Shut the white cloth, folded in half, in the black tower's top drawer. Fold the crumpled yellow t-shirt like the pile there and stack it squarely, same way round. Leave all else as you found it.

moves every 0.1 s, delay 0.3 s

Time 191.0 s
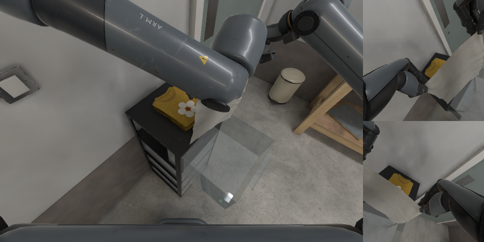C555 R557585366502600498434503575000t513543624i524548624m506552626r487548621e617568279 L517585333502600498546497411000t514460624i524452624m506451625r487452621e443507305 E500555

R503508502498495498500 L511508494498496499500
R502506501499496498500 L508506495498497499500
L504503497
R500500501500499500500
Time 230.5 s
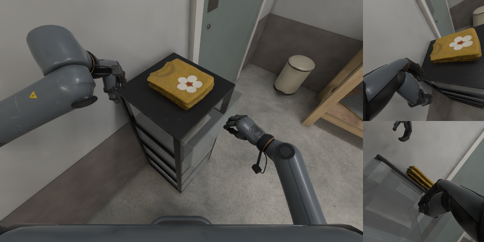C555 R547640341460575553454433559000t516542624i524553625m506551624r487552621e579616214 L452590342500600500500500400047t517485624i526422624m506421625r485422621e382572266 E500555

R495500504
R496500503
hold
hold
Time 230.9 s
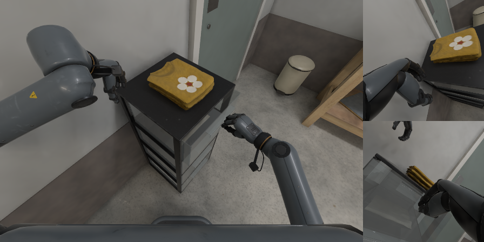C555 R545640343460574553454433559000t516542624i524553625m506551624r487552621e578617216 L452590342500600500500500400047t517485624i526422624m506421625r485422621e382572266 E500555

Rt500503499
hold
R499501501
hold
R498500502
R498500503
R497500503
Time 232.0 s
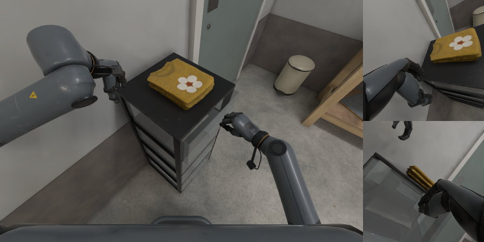C555 R544640344460575553454433559000t516542624i524553625m506551624r487552621e578617217 L452590342500600500500500400047t517485624i526422624m506421625r485422621e382572266 E500555

R497500503
R497500502
R497500502
R497500503
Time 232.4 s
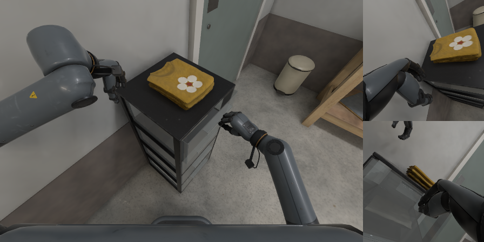C555 R543640345460575553454433559000t516542624i524553625m506551624r487552621e577618218 L452590342500600500500500400047t517485624i526422624m506421625r485422621e382572266 E500555

R497500503
R498500502
R498500502
R497500503
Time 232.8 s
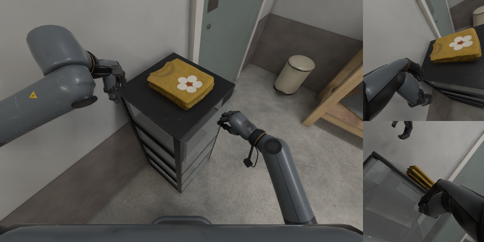C555 R541640346460574553454433559000t516541624i524552625m506550624r487552621e577618219 L452590342500600500500500400047t517485624i526422624m506421625r485422621e382572266 E500555

R497500503
R497500503
R497500503
hold
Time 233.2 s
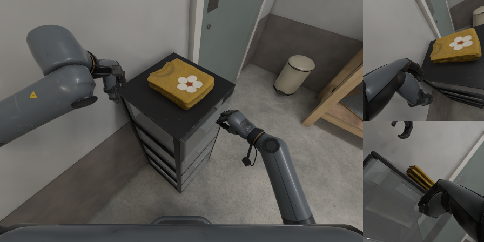C555 R540640347460575553454433559000t516541624i524552625m506550624r487552621e576618220 L452590342500600500500500400047t517485624i526422624m506421625r485422621e382572266 E500555

R498500502
R497500503
R497500503
R497500502t501504499
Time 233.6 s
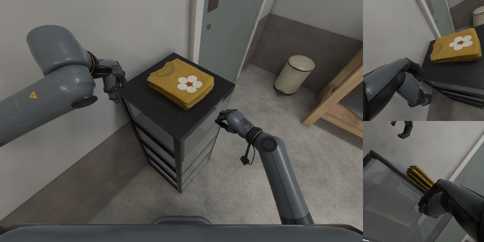C555 R540640347460575553454433559000t516541624i524552625m506550624r487552621e576619221 L452590342500600500500500400047t517485624i526422624m506421625r485422621e382572266 E500555

R497500502
R497500502
R498500502
R498500503
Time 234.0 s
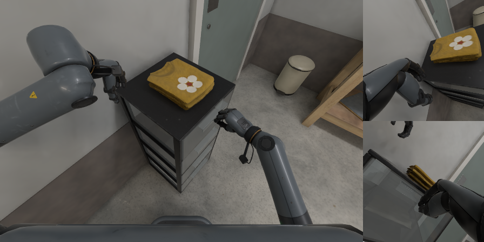C555 R538640348460575553454433559000t516542624i524553625m506551624r487552621e575619222 L452590342500600500500500400047t517485624i526422624m506421625r485422621e382572266 E500555

R497500503
R497500503
R497500503
R497500503t500504498i500499500
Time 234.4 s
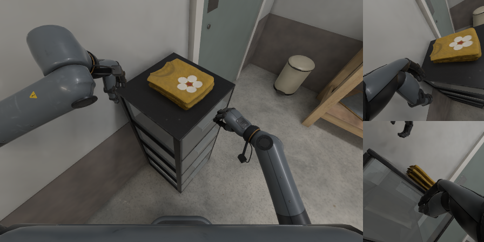C555 R538640349460575553454433559000t516541624i524552624m506550624r487552621e575619223 L452590342500600500500500400047t517485624i526422624m506421625r485422621e382572267 E500555

hold
R497501503
hold
R499500501 B500500500
hold
R499500501
hold
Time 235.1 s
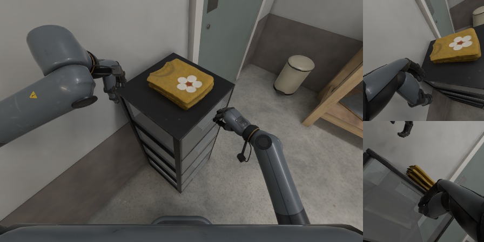C555 R537640350460574553454433559000t516540623i524551624m506549623r487552621e574619223 L452590342500600500500500400047t517485624i526422624m506421625r485422621e382572267 E500555

Rt501504499
hold
Rm500502501
R503499497t500497500i501506501m500508502r499506501
R509497492t500481501i501516502m500523503r499516501
R516494487t500468500i503532501m500532501r498527501
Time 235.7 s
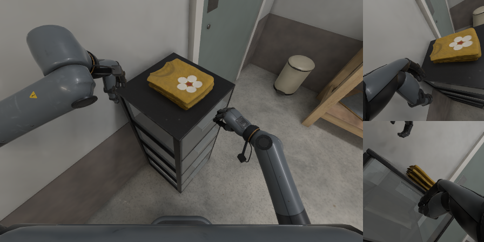C555 R537640349460575553454433559000t516540623i524551624m506549623r487552621e575619223 L452590342500600500500500400047t517485624i526422624m506421625r485422621e382572267 E500555

R520491483t500469500i503531500m500525500r497528499
R519487484498501499500m500515499
R515484488495504498500t500492499m500508499r499510498
R511479492492506496500i500502499
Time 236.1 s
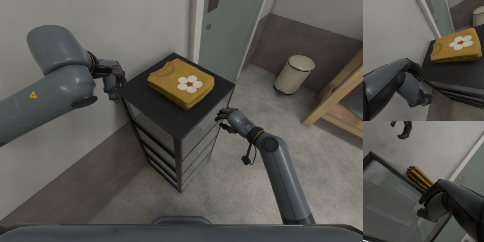C555 R543638345460575553454433559038t516520624i526573627m506574626r485571623e579617217 L452590342501600500500500400047t517485624i526422624m506421625r485422621e383572266 E500555

R508475494491507495500r500502500
R507473496490509495500t501500500i500499499
R507472497490509495500i500499500
R506472498490509495500e488508516
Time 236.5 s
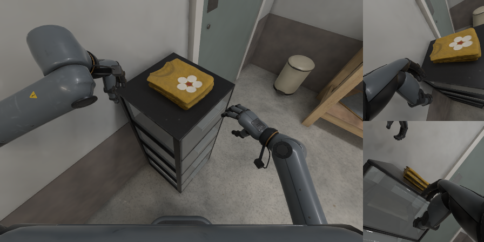C555 R549630340467581549456441567063t516507623i527587625m506586625r484586621e577616214 L452590342500600500500500400047t517485624i526422624m506421625r485422621e382572266 E500555

R504472500490509495500e491508522
R502474501490509495500e495507526
R501477502491509496500
R501479503491510497500
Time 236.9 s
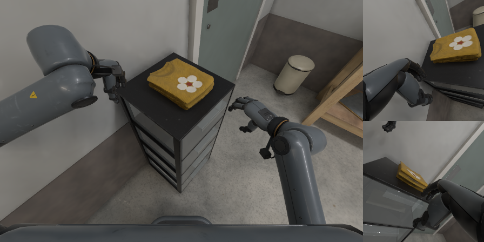C555 R552618339479589540462455581063t517507623i527586625m506586625r484587621e572619220 L452590342500600500500500400047t517485624i526422624m506421625r485422621e382572267 E500555

R501480504490510497500
R499481504490510498500
R499482505490510498500
R499483506490510498500
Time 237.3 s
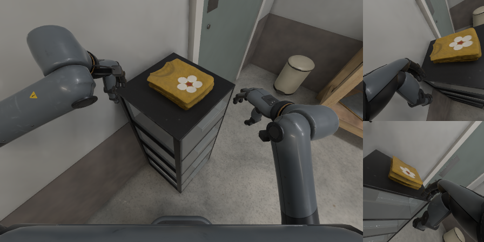C555 R554608339489595529473469591063t517507623i527586625m506586625r484587621e572621234 L452590342500600500500500400047t517485624i526422624m506421625r485422621e382572266 E500555

R498483506490510498500
R498485506491509498500
R497487506493508498500
R497490505494506499500
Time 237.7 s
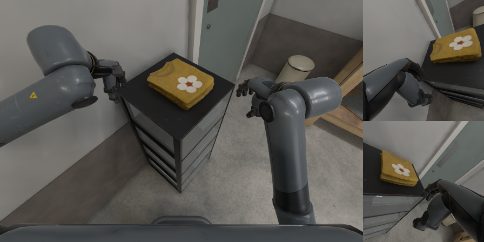C555 R553601341496599515487485598063t517507623i527586625m506586625r484587621e572620252 L452590342500600500500500400047t517485624i526422624m506421625r485422621e382572266 E500555

R498493504495505499500
R499496502
hold
hold
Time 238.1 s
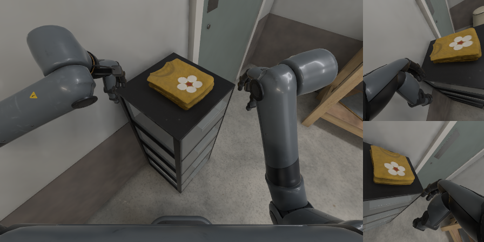C555 R553596343499600505497495600063t517507623i527586625m506586625r484587621e571618262 L452590342500600500500500400047t517485624i526422624m506421625r485422621e382572266 E500555

B500500498
B499500491
B497500479
L501500500 B495500466
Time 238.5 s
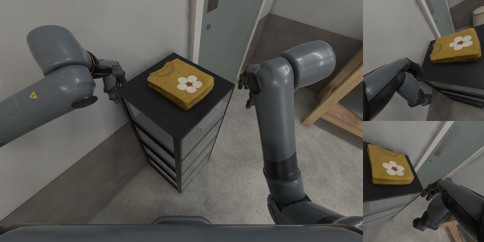C555 R552595343500600503499497600063t517507623i527586625m506586625r484587621e571617265 L452590342500600500500500400047t517485624i526422624m506421625r485422621e382572266 E500555

R502500499 B494500454
L502499500 B493500444
B491501436
R501500500 L501500500 B490501429
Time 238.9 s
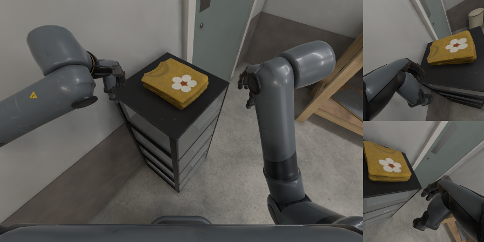C555 R552595343500600503499497600063t517507623i527586625m506586625r484587621e572617263 L453590342501600500500500400047t517485624i526422624m506422625r485422621e384572268 E500555

B489501424
B489501421
R500500499 B489501419
R500500499500501500500 B489501420
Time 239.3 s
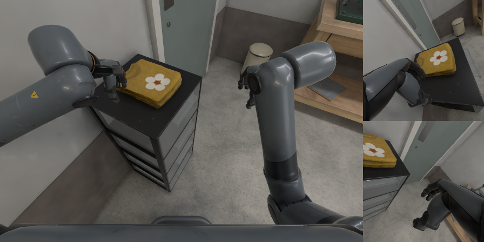C555 R553595343500600503499497600063t517507623i527586625m506586625r484587621e572617262 L453590343501600500500500400047t517485624i526422624m506421625r485422621e384572269 E500555

L500500500 B489501423
R500499500500500500500 B490501429
B491501435
R499500500 B492501444
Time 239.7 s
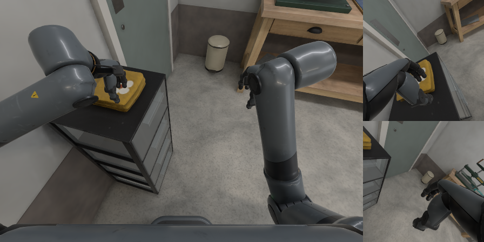C555 R553595343500600503500497600063t517507623i527586625m506586625r484587621e572617262 L453590342500600500500500400047t517485624i526422624m506421625r485422621e384572269 E500555

L499500500 B493500454
B495500466
L498500499 B496500478
R498500501 B498500490
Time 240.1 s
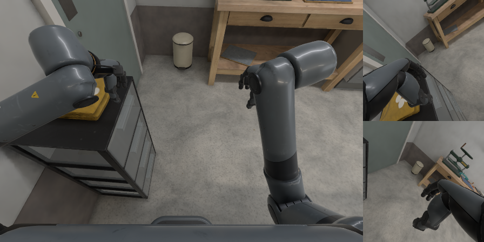C555 R553595343500600503500497600063t517507623i527586625m506586625r484587621e571617263 L453590343500600500500500400047t517485624i526422624m506421625r485422621e383572268 E500555

B495500499
L499500500 B486500502
B475500501
B464500499
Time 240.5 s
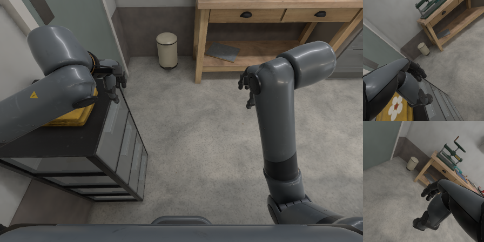C555 R552595343500600503500497600063t517507623i527586625m506586625r484587621e570617264 L452590342500600500500500400047t517485624i526422624m506421625r485422621e382572266 E500555

B454500498
B446500498
B441501498
B437501498
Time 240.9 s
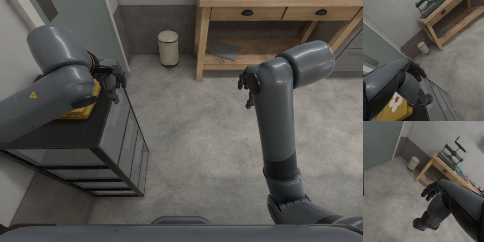C555 R552595343500600503500497600063t517507623i527586625m506586625r484587621e571617261 L452590342501600500500500400047t517485624i526422624m506421625r485422621e382572263 E500555

B435500500
B435500502
B437500501
B442500500
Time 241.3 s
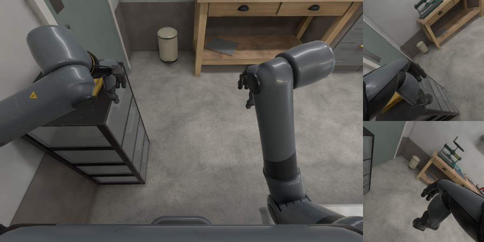C555 R552595343500600503500497600063t517507623i527586625m506586625r484587621e571617261 L452590342500600500500500400047t517485624i526422624m506421625r485422621e382572262 E500555

B449500500
R500501502 B457500500
B466500500
B477500500
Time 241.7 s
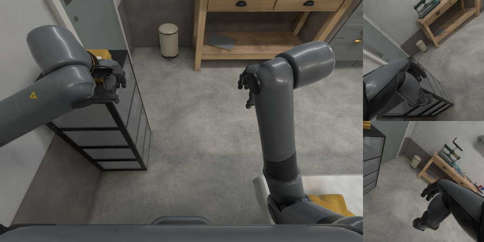C555 R552595343500600504500496600063t517507623i527586625m506586625r484587621e571617263 L452590343501600500500500400047t517485624i526422624m506421625r485422621e382572265 E500555

B490500500
B498500498
B501500494
L500501502 B501500487
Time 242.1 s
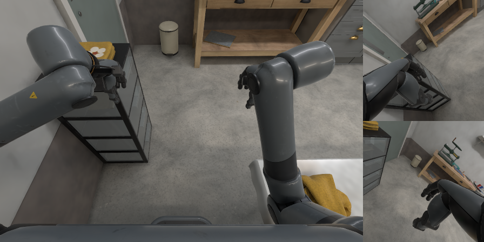C555 R552595343500600504500496600063t517507623i527586625m506586625r484587621e571617266 L452590343501600501500501400047t517485624i526422624m506422625r485422621e382572268 E500555

B502500479
B502500471
R502500500 B502500464
L501501502 B502500459
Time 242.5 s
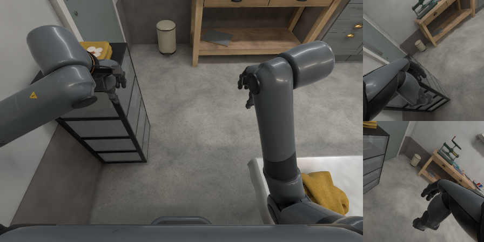C555 R552595343500600503500497600063t517507623i527586625m506586625r484587621e571617264 L452590342501600500500500400047t517485624i526422624m506421625r485422621e383572267 E500555

L501500501 B503500453
B503500447
L501500499 B503500441
R501500499 B503500437
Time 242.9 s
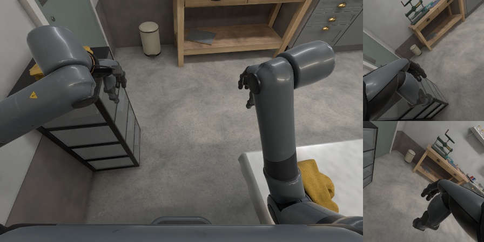C555 R553595343500600503500497600063t517507623i527586625m506586625r484587621e572617263 L452590342501600500500500400047t517485624i526422624m506421625r485422621e383572269 E500555

L501500500 B504500433
B504500429
B504500424
B504500421
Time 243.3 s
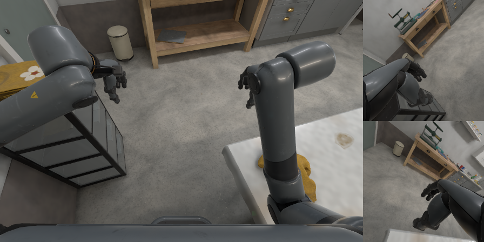C555 R553595343500600503500497600063t517507623i527586625m506586625r484587621e572617263 L453590342501600500500500400047t517485624i526422624m506421625r485422621e384572270 E500555

B504500419
B505500417
B505500416
B505500415
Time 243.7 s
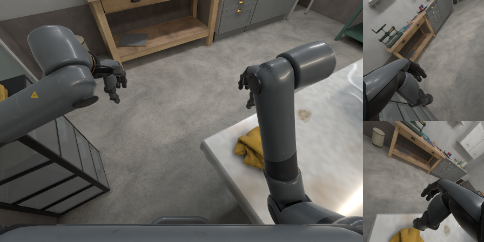C555 R553595343500600503500497600063t517507623i527586625m506586625r484587621e572617262 L453590342501600500500500400047t517485624i526422624m506421625r485422621e384572271 E500555

L501500500 B504500415
B504500415
B505500416
B505500418
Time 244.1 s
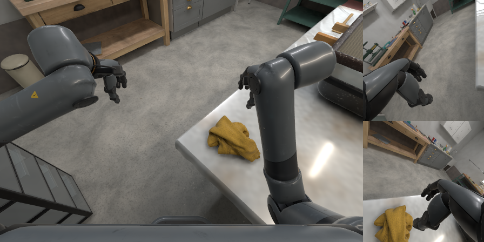C555 R553595343500600503500497600063t517507623i527586625m506586625r484587621e572617262 L453590342501600500500500400047t517485624i526422624m506421625r485422621e384572271 E500555

R500500500 B505500420
B504500423
L500499499 B504500427
B504500431
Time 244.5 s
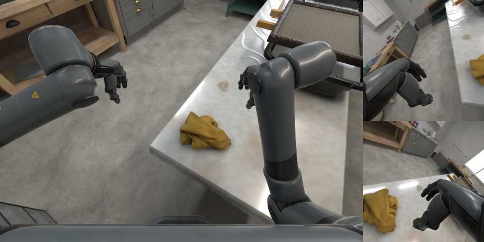C555 R553595343500600503500497600063t517507623i527586625m506586625r484587621e572617262 L453590343500600500500500400047t517485624i526422624m506421625r485422621e384572271 E500555

B504500435
L499500500 B503500439
B503500445
B503500451
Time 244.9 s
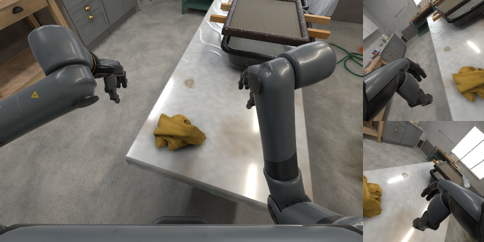C555 R553595343500600503500497600063t517507623i527586625m506586625r484587621e572617263 L453590343500600500500500400047t517485624i526422624m506421625r485422621e384572270 E500555

R499500500 B503500458
B502500464
L499500500 B502500470
L499500499 B502500476
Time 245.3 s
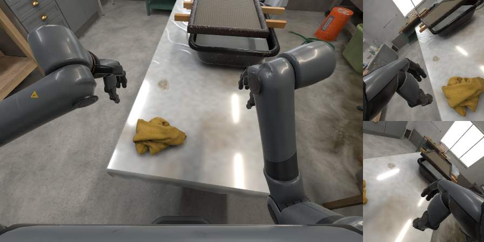C555 R553595343500600503500497600063t517507623i527586625m506586625r484587621e571617263 L453590343500600500500500400047t517485624i526422624m506421625r485422621e383572269 E500555

L499500499 B501500483
R499499500 B500500490
hold
R499500500
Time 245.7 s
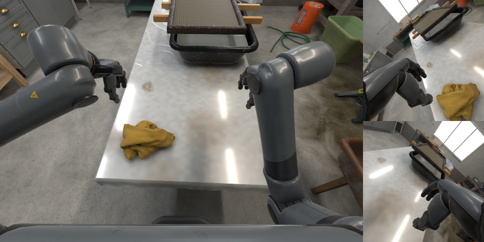C555 R552595343500600503500497600063t517507623i527586625m506586625r484587621e571617264 L453590342500600500500500400047t517485624i526422624m506421625r485422621e383572267 E500555

hold
hold
L500500500
hold
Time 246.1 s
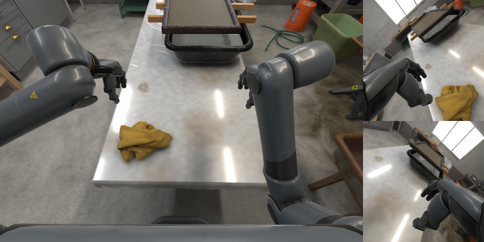C555 R552595343500600503500497600063t517507623i527586625m506586625r484587621e571617265 L452590342500600500500500400047t517485624i526422624m506421625r485422621e383572267 E500555

hold
R493502500i500501500m500501500r500501500 L499500500
R486505499t500494500i501506500m500506500r499506500 L498500499
R478508499t500489500i501512500m500512500r499512500e499501497 L497500499
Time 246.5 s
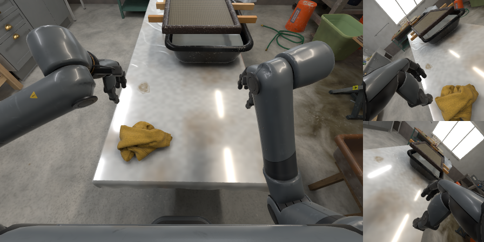C555 R552595343500600503500497600063t517507623i527586625m506586625r484587621e571617265 L452590342500600500500500400047t517485624i526422624m506421625r485422621e382572266 E500555

R473510499500499500500t500488500i501512500m500512500r499511500e501501497 L496500499
R468513499e502501497 L495500499
R465517499e501501497 L494501498
R465519499 L493501498
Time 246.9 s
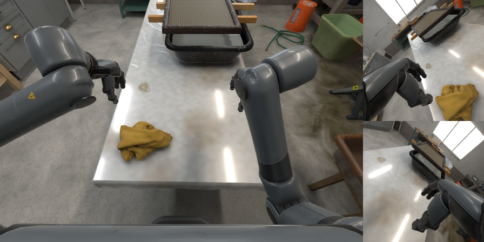C555 R544599343500600503499497600083t517497623i528597625m506596625r483597621e570617264 L451590342500600500500500400047t517485624i526422624m506421625r485422621e382572265 E500555

R466519499500499500500 L492501499
R467520499 L492502499
R468521499500499501500e498501498 L491502499
R469522499e505499501 L491502498
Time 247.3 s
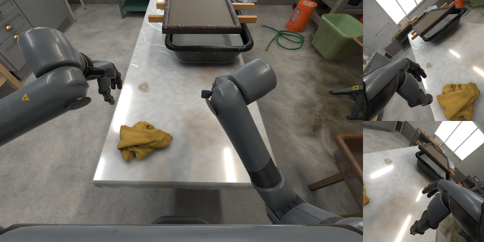C555 R528606342500600503498497600089t517494623i528599625m506599625r483599621e569618262 L448591341500600500500500400047t517485624i526422624m506421625r485422621e380571262 E500555

R471523499e503499501 L491502498
R472524499500499500500e497501499 L490503499
R473524499 L489503499
R474524499e497501500 L488503499
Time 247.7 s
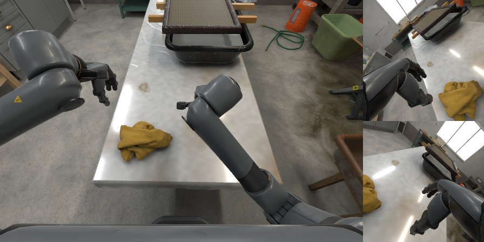C555 R515616342500600503498497600089t517494623i528599625m506599625r483599621e569618262 L444592341500600500500500400047t517485624i526422624m506421625r485422621e379570257 E500555

R475525499501499501500e504498506 L489503499
R477526499e503498505 L489503500
R478527500500499500500 L489503500500501501500
R478527500499499500500e495499503 L488504499
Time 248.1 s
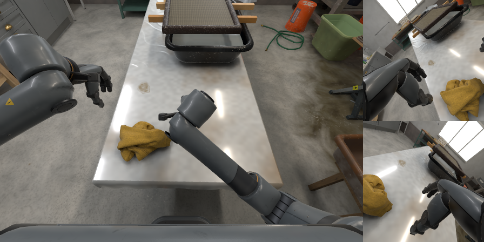C555 R503627341500600504496496600089t517494623i528599625m506600625r483599621e568618263 L439593340500600500500500400047t517485624i526422624m506421625r485422621e378570253 E500555

R479528499e500497509 L486505499500501500500
R481530499499501501500e499497508 L485506500
R483532500498501501500e498497508 L485508500500501500500
R485530500e499495510 L487508500500502500500
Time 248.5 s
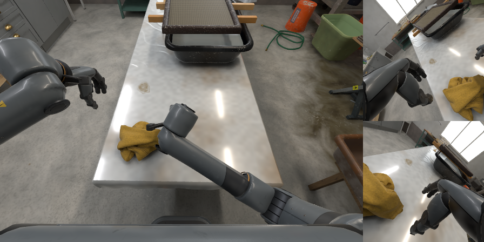C555 R494639341500600503495497600089t517494623i528599625m506600625r483599621e567617266 L434595340500600500499500400047t517485624i526422624m506421625r485422621e377570248 E500555

R488526500499501500500e498497507 L488507499
R492521500e496499503 L489505499
R494515500e499499504 L492504499
R497508500e501498504 L496502500
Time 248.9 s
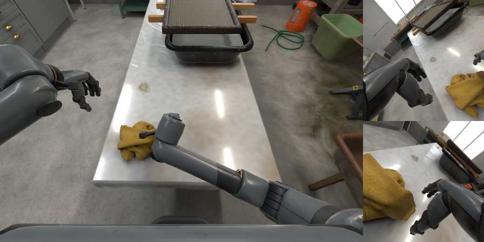C555 R487652341500600501497499600089t517494623i528599625m506600625r483599621e565616269 L428598340500600500496500400047t517485624i526422624m506421625r485422621e377572242 E500555

hold
hold
hold
hold
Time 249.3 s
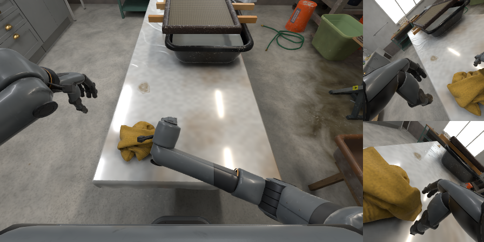C555 R485657341500600501497499600089t517494623i528599625m506600625r483599621e565615271 L426599340500600500497500400047t517485624i526422624m506421625r485422621e377572241 E500555

R500502499
R500504500
R500505500
R500505500
R500505499
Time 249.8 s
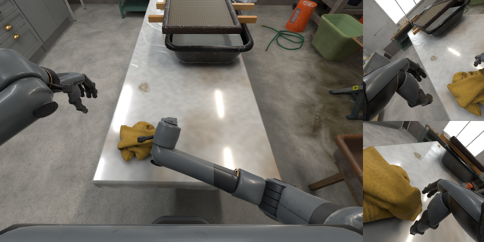C555 R485657341500600501497499600089t517494623i528599625m506600625r483599621e565615270 L426599340500600500497500400047t517485624i526422624m506421625r485422621e377572241 E500555

R500505499
R500506500
R500506500
R500506500
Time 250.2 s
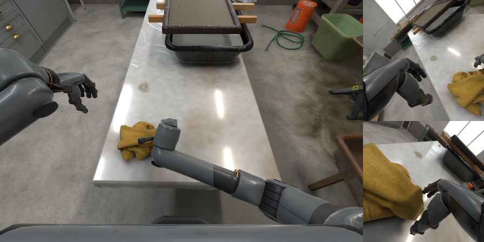C555 R485660341500600501497499600089t517494623i528599625m506600625r483599621e565616270 L426599340500600500497500400047t517485624i526422624m506421625r485422621e377572241 E500555

R500506500
R500505499
R500505499
R500506500
